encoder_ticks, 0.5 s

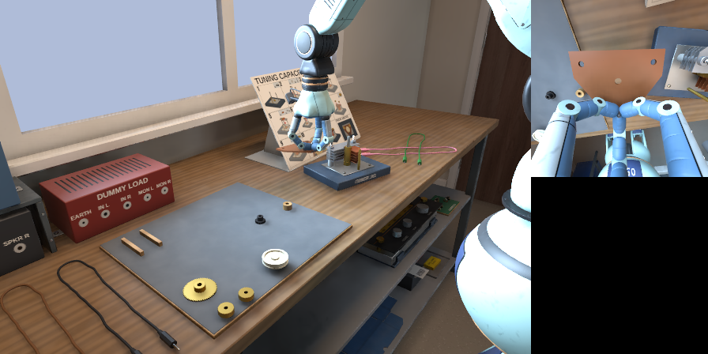R joints 6 26 108 2 38 123, 459 -50 925, 0 0 -100, -64 -76 -1, 1, tips 0 -10 131, 8 5 131, -6 3 129. Torso joints 286. Base. Camera -57 641 1234, 64 -65 -40, -72 -69 -3
2118,2349,3278,2067,2483,3444,1,0,-10,131,8,5,131,-6,3,129,286,0,0,2048

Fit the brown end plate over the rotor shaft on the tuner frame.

2300,2348,3255,2092,2519,3282,0,0,0,123,-5,-7,119,5,-3,120,286,0,0,2048
